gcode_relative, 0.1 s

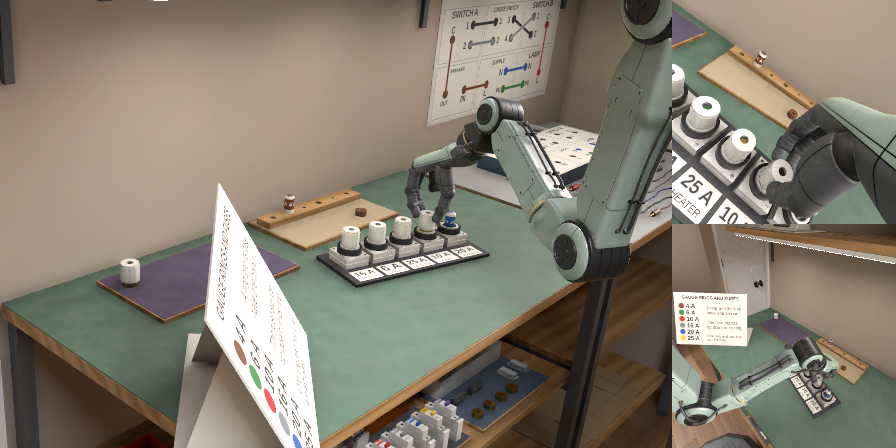R 506 -249 86, 0 0 -100, 96 -28 0, 25, tips 19 33 148, 32 77 150, 8 78 149, -13 49 70. Base. Camera -129 1282 723, 45 -81 -38, -86 -51 8

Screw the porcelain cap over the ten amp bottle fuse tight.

G91 G1 X0.0 Y0.0 Z0.0 A0.1 B0.1 C-7.3 S10.7
